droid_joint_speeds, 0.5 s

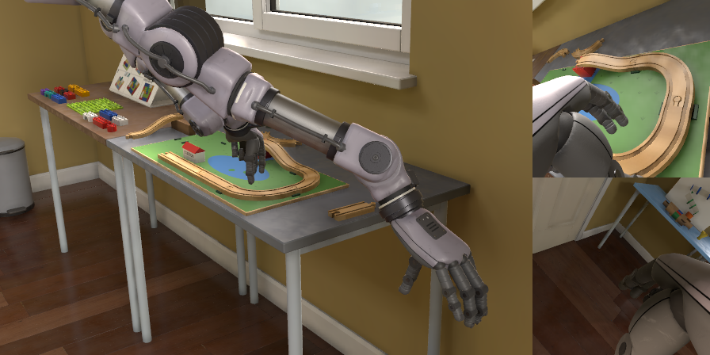R joints 47 -21 17 141 34 -142, 618 74 824, 0 0 -100, 100 0 0, 96, tips 15 -12 123, 26 105 124, 5 106 125, -16 106 122, -40 102 103. L joints -57 -3 113 -36 -77 133, -12 366 812, 2 2 -100, 50 -87 -1, 58, tips 15 -10 124, 24 -83 126, 5 -83 125, -11 -40 64, -27 -37 57. Torso joints 566. Base. Camera 1027 -751 1332, -63 70 -33, 75 66 -4

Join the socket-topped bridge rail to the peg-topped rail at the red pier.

[0.00, 0.00, 0.00, 0.00, 0.00, 0.00, 0.00, 0.000, 0.000, 0.000, 0.000, 0.000, 0.000, 0.000, 0.000, 0.000, 0.000, 0.000, 0.000, 0.000, 0.000, 0.000, -0.05, 0.00, 0.11, 0.00, -0.05, -0.04, 0.41, 0.000, 0.000, 0.000, 0.000, 0.000, 0.000, 0.000, 0.000, 0.000, 0.000, 0.000, 0.000, 0.001, -0.001, 0.003, 0.000, 0.000, 0.000, 0.000]
